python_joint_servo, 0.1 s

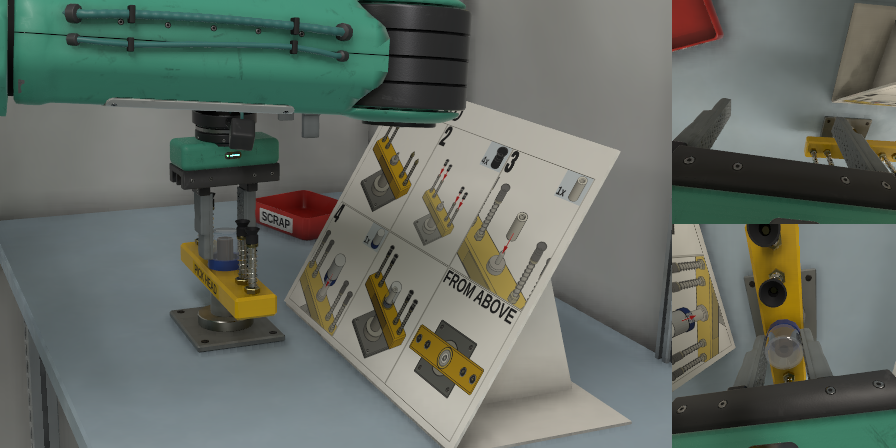R joints 86 2 -98 105 84 -83 3, 407 119 99, 0 0 -100, -98 -18 0, 35. L joints 82 58 -75 112 89 -99 53, 538 302 203, 0 0 -100, 0 -100 0, 110. Torso joints 663. Base. Camera 173 -1055 460, 28 92 -27, 96 -29 2
right.servo_j([1.503, 0.036, -1.703, 1.834, 1.467, -1.457, 0.057])
right.gripper.move(0.035)
left.servo_j([1.436, 1.016, -1.317, 1.947, 1.553, -1.726, 0.921])
left.gripper.move(0.110)
torso.move(0.663)
base.move(0.000, 0.000, 0.000)

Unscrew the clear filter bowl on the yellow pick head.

right.servo_j([1.525, 0.032, -1.714, 1.838, 1.478, -1.443, -0.424])
right.gripper.move(0.025)
left.servo_j([1.438, 1.016, -1.316, 1.947, 1.555, -1.728, 0.921])
torso.move(0.662)
